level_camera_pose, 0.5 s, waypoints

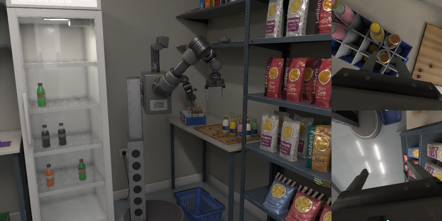R 311 296 1873, -1 100 0, 91 1 42, 110. L 269 523 2844, 34 93 16, 42 0 -91, 52. Base. Camera 1499, 0 20 98, 100 2 0
R578574718499600500591501542110 L567631961534593516542500409052 B500500500

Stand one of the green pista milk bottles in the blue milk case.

L591618942540591513531500405052
